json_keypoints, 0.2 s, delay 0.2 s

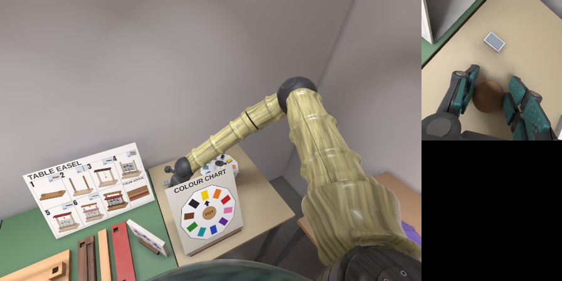R 704 -102 34, 32 15 -94, 44 -90 0, 50. Base. Camera 126 -33 888, 66 -28 -69, -39 -92 0
{"arm": {"points": [666.1, -120.5, 146.9, 688.6, -70.7, 34.4, 719.4, -133.9, 34.5]}, "base": [0.0, 0.0, 0.000]}

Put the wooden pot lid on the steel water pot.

{"arm": {"points": [679.1, -177.7, 180.9, 705.1, -132.7, 68.6, 729.9, -188.0, 68.6]}, "base": [0.2, 0.0, 0.000]}
